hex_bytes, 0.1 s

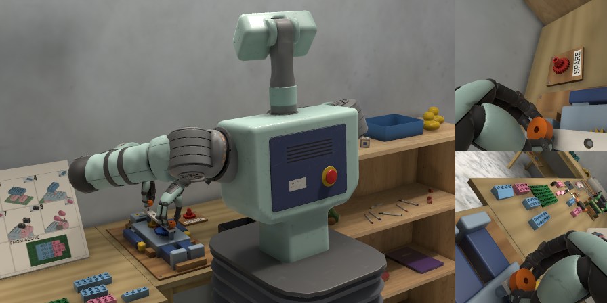R -176 652 1596, 1 100 1, -73 1 -69, 19, tips 14 24 104, 20 57 105, 5 56 104. L -261 639 1736, -1 100 -1, -25 -1 -97, 19, tips 14 -24 104, 19 -56 105, 4 -54 104. Base. Camera 754, 0 27 96, 100 2 0

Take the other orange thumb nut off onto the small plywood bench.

8008008007F280058DF1F8008008008008008008008008007FD7FA7FF807800A70F39800800800800800800800800800800800800
